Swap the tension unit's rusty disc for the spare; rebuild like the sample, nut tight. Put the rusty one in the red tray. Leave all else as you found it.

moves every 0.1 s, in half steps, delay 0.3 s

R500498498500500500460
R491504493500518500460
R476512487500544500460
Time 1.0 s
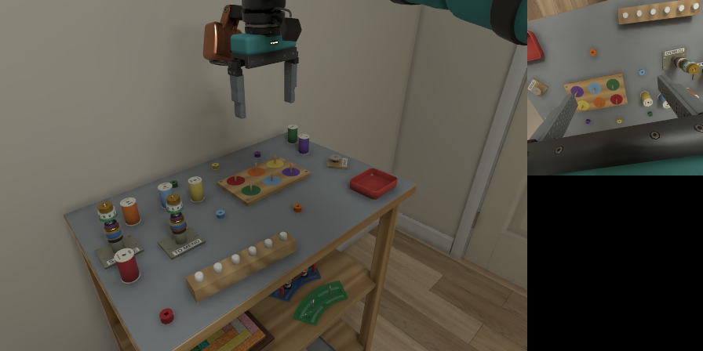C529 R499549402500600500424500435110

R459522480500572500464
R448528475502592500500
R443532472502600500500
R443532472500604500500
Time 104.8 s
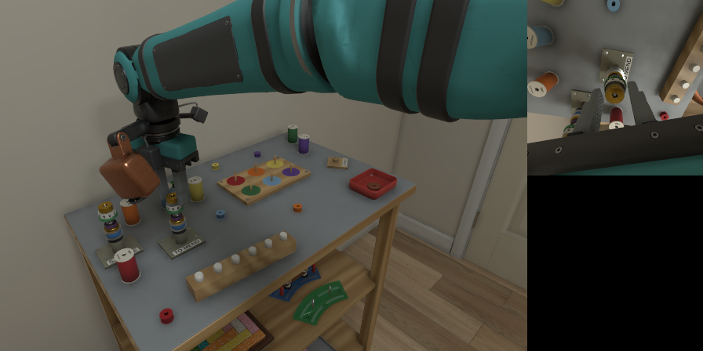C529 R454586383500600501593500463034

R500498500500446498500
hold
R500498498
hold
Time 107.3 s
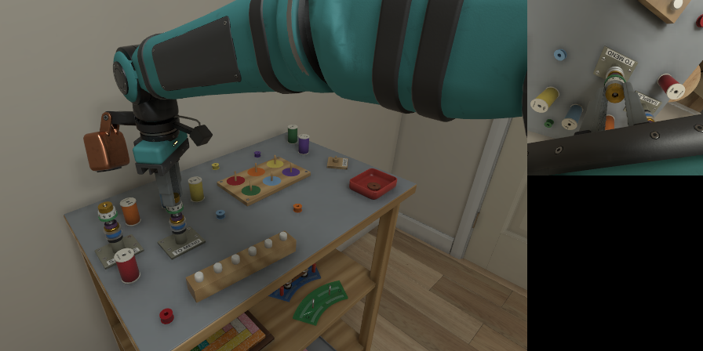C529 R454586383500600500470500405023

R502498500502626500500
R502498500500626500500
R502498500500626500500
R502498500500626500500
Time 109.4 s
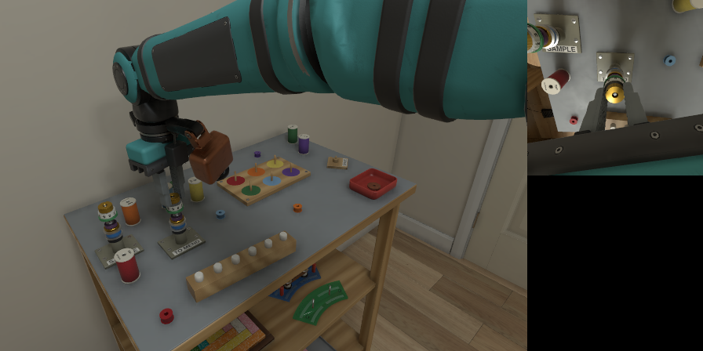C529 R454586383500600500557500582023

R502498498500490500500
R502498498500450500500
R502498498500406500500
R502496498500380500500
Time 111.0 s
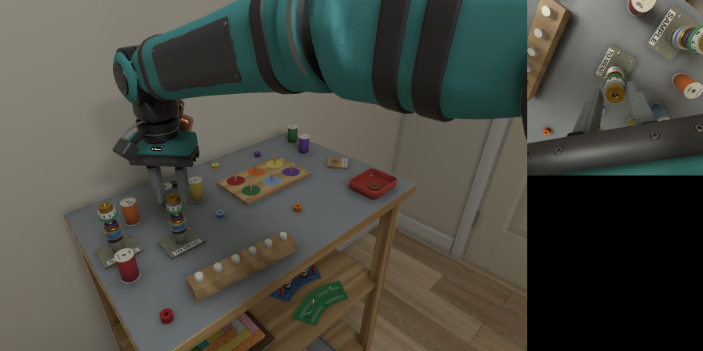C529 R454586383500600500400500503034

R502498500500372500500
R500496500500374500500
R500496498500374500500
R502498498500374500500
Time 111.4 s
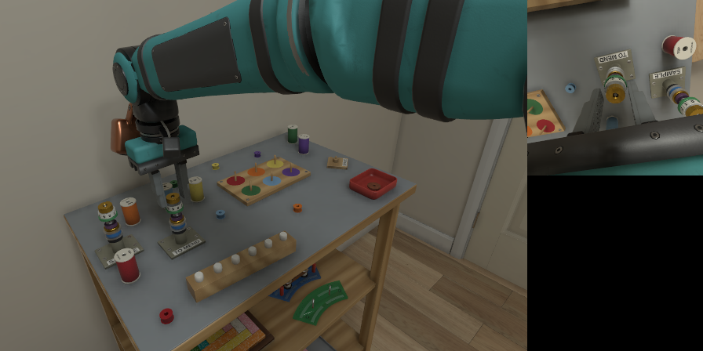C529 R454586383501600500430500428034

R502498498500374500500
R502498500498374500500
R502498500498374500500
R502498500500374500500
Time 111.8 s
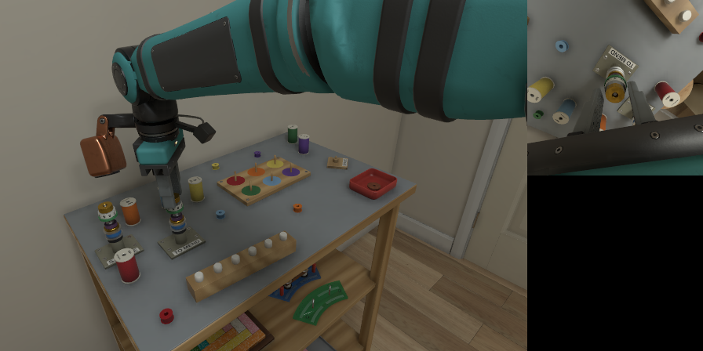C529 R454586383501600501506501400034

R500498498500374500500
R500498498500374500500
R500498498500374498500
R502498500500374498500
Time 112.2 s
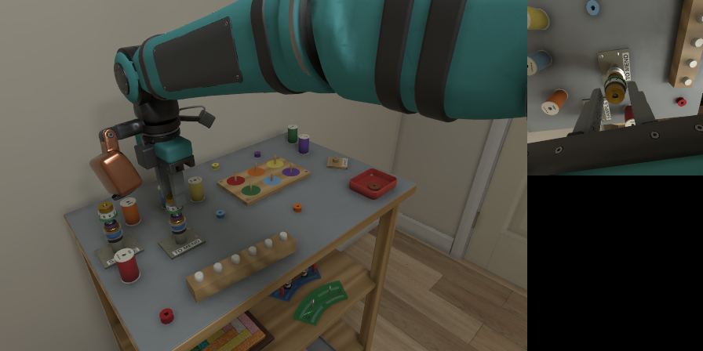C529 R454586383500600500577500436034

R502496498500384498500
R502498500500424500500
hold
hold
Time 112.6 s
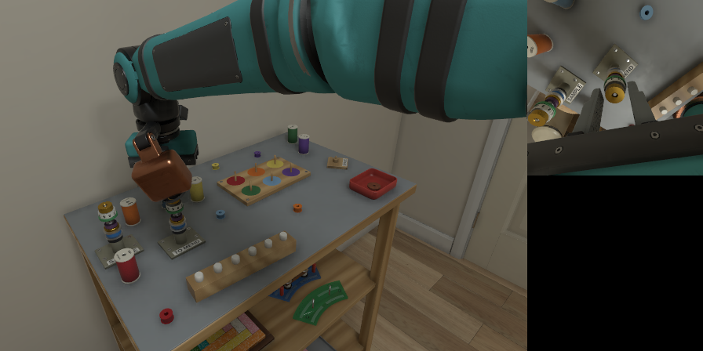C529 R454586383500600500599500514034

R500498498500500500500
R500498498500500500483
hold
hold
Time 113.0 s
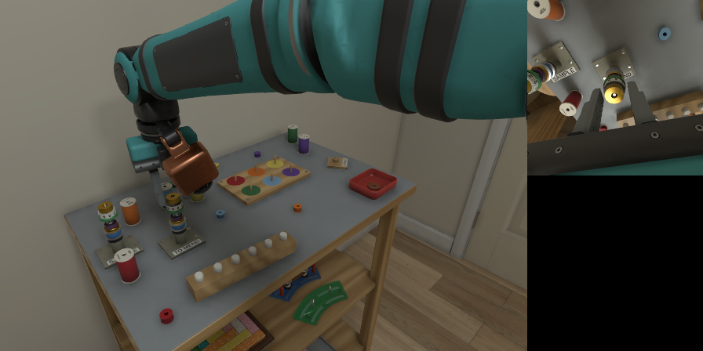C529 R454586383500600500589500546034

hold
R502496498500510500500
R502496498500550500500
R502496498500594500490
R502496498500620500500
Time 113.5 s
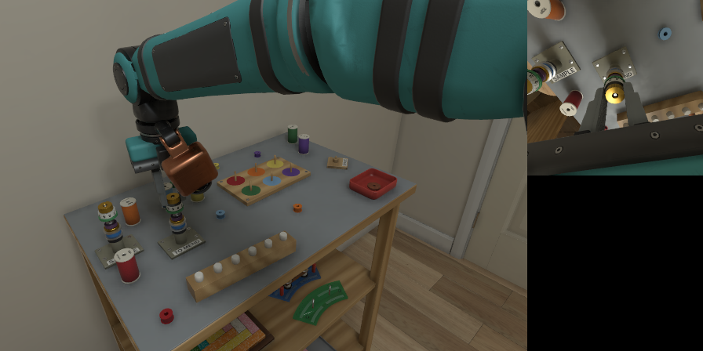C529 R454586383500600500589500546024

R502496498500624500500
R502496498500626500500
R502496498500626500500
R502496498500626500500
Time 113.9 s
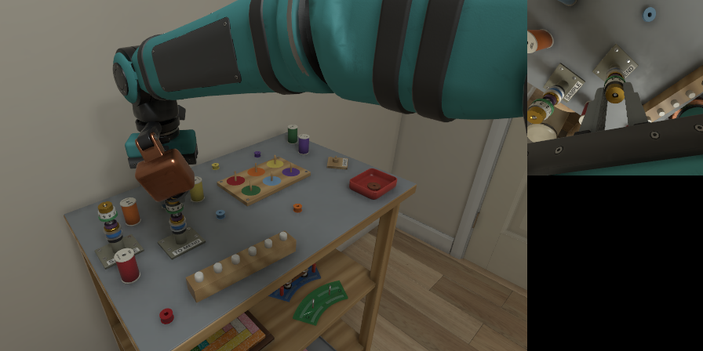C529 R454586383500600500600500498024

R502496500500626500500
R502496500500626500500
R502496500502626500500
R502496498502626500500
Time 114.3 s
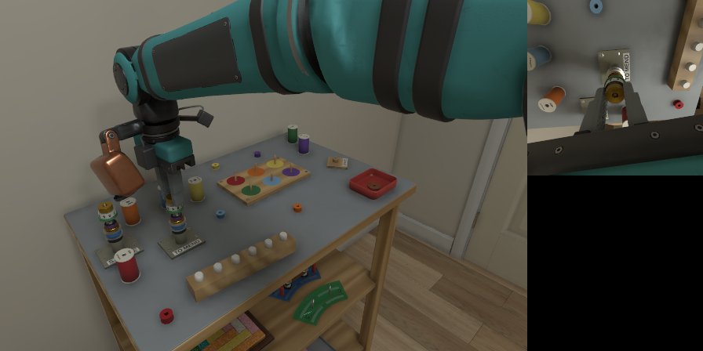C529 R454586383500600500567500426024

R502496498500626500500
R502496500500628500500
R502496500502628500500
R502496500502626500500
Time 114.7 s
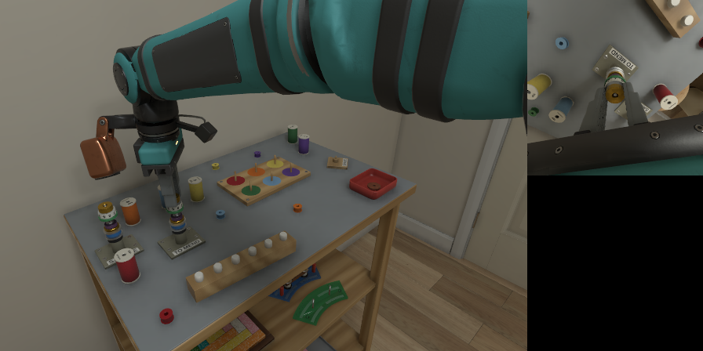C529 R454586383500600500490500400024

R502496500502626500500
R502496500502626500500
R502496500502626500500
R502496500500626500500
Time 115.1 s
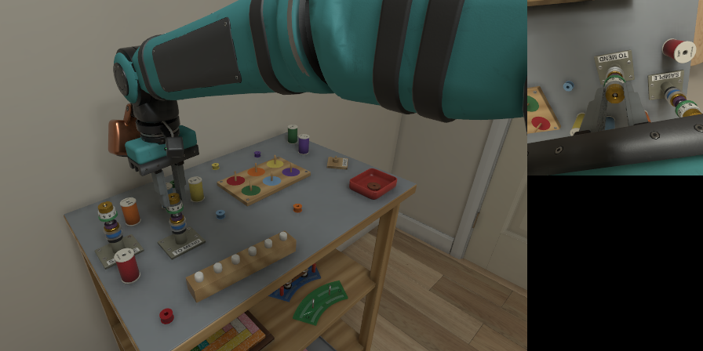C529 R454586383500600500420500440024

R502496500500626500500
R502496500500626500500
R502496500502626500500
R502496500500626500500
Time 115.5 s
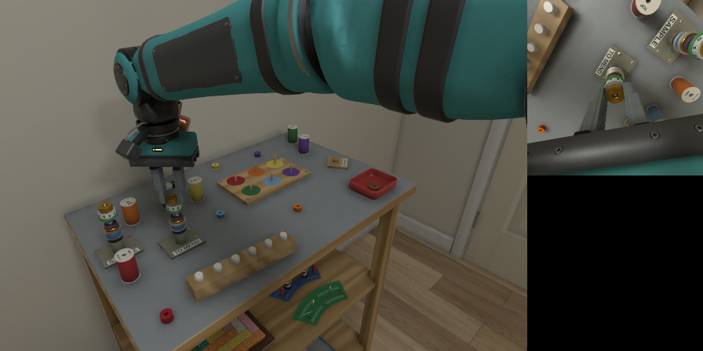C529 R454586383500600500402500518024

R502496500500626500500
R502496500500626500500
R502496500500626500500
R502496500500628500500
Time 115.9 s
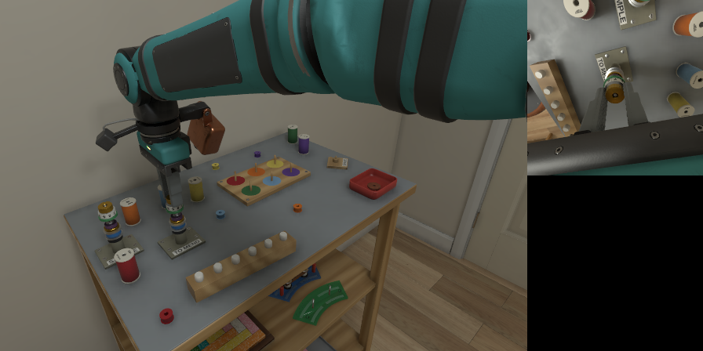C529 R454586383500600500447500585024

R504496499500616500500
R504496499500576500500
R504496499500534500500
hold
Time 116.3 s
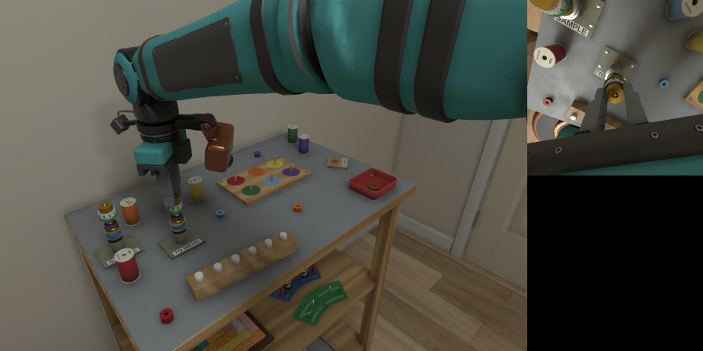C529 R454586383500600500526500596024

hold
R502498500500500500500
hold
hold
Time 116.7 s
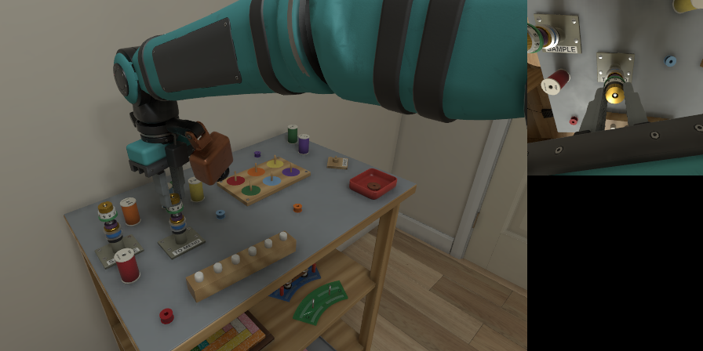C529 R454586383500600500558500582024

hold
hold
R502498500500498500510
hold
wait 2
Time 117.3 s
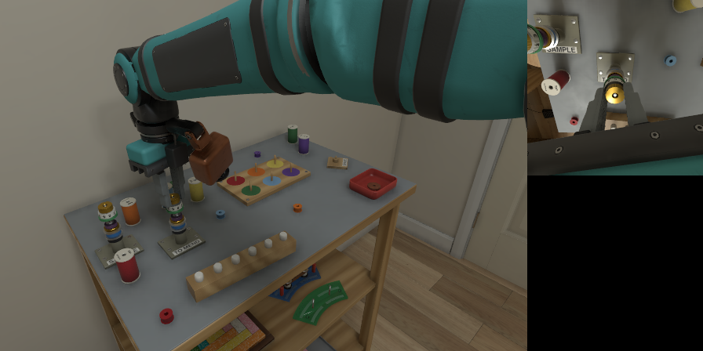C529 R454586383500600500558500581024

R502498498500480500500
R502496498500440500500
R502496498500404500500
R502496498500384500500
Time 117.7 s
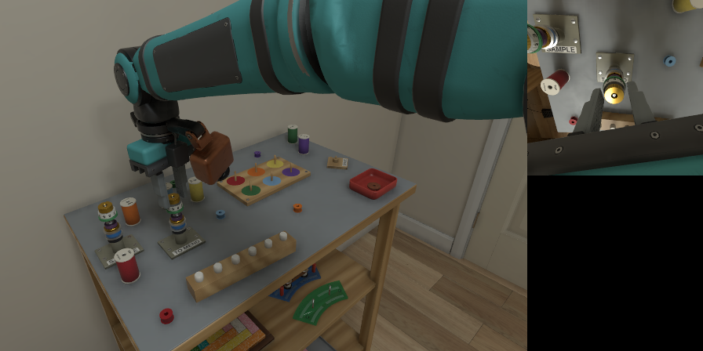C529 R454586383500600500557500582034

R502498498502376500500
R502498498502374500500
R502498498500374500500
R502498500500374500500
